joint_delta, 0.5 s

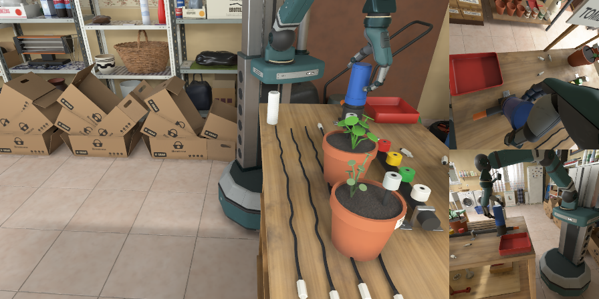R joints 4 37 64 75 -16, 630 -32 993, -52 -13 -84, 83 17 -54, 72, tips 15 0 124, 21 88 125, 4 88 125. Torso joints 525. Base. Camera 1338 -657 1249, -83 25 -50, 29 96 -1

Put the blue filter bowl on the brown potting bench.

R507305817110632500t500503500i500503500m500503500 B500500500
